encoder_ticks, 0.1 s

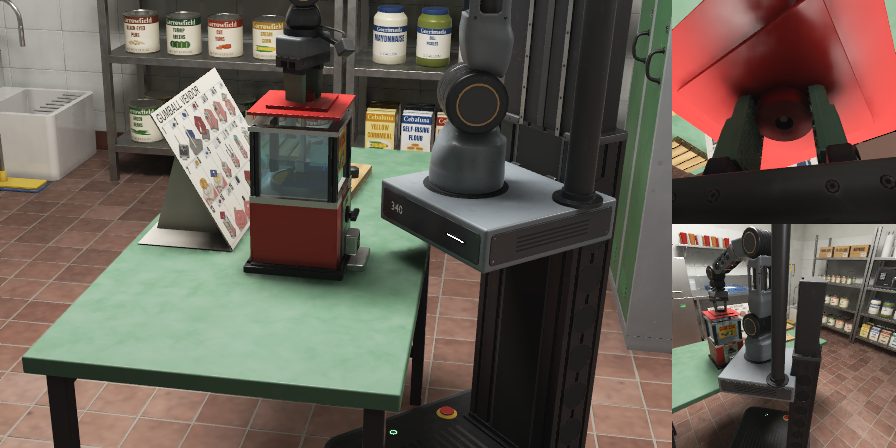R joints 29 -9 125 0 64 35, 325 -149 324, 0 0 -100, 90 43 0, 39. Torso joints 491. Base. Camera 1156 1261 718, -50 -78 -37, -84 53 2
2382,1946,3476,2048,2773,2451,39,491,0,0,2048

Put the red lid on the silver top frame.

2382,1946,3476,2048,2772,2451,29,491,0,0,2048
